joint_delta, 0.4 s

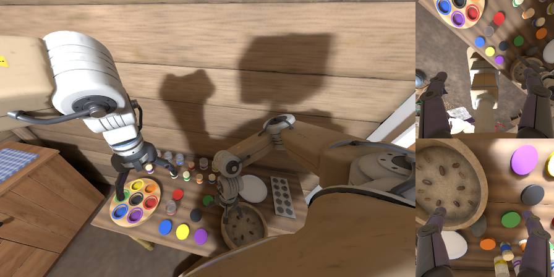R joints 65 35 -104 115 -72 -31 121, 248 -232 102, 0 0 -100, 69 72 0, 126, tips 0 -75 146, 0 74 146. L joints 120 -14 -104 78 -75 32 -87, 347 -16 390, 0 0 -100, 0 -100 0, 126, tips 0 75 146, 0 -74 147. Torso joints 669. Base. Head -32 42. Camera 87 -47 746, 63 -39 -67, -53 -85 0

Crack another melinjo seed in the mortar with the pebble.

R506531507478519519442482t500512500i500487500 L500499500499500500500500 B500500500
